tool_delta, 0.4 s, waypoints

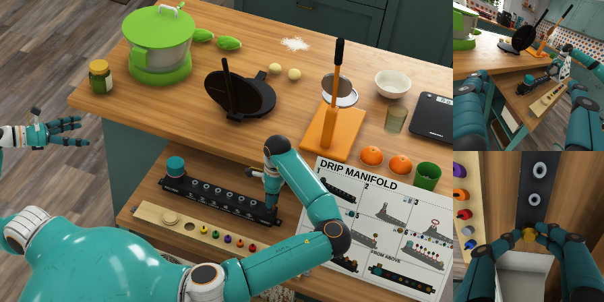R 179 1491 1265, 0 100 1, 20 -1 98, 22, tips 0 -20 146, 12 19 146, -12 19 147. L -365 1311 1362, 95 14 29, 32 -33 -89, 126, tips 0 75 145, 12 -74 147, -12 -74 147. Base. Camera 2365, 2 71 70, 100 -3 0

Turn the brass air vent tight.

R500500500500500509483t500514495i500491497m500489496 L500500500 B500500500
